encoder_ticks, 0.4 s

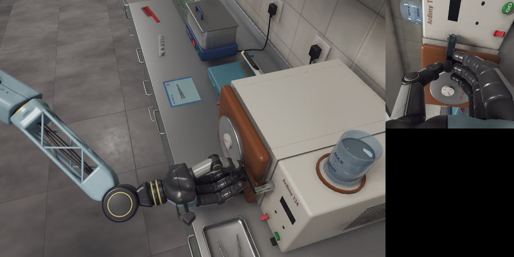R joints -67 92 -59 116 -144 58 51, 842 146 160, 100 0 1, 1 -11 -99, 17, tips 0 -25 176, 30 15 177, 0 16 177, -30 14 177. Torso joints 674. Camera 659 -171 757, 16 62 -77, 96 -28 -2
1284,3090,1380,3363,412,2704,2625,17,0,-25,176,30,15,177,0,16,177,-30,14,177,674

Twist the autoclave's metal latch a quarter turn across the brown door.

1288,3064,1395,3378,401,2718,2660,24,0,-28,176,30,20,177,0,21,177,-30,19,177,674
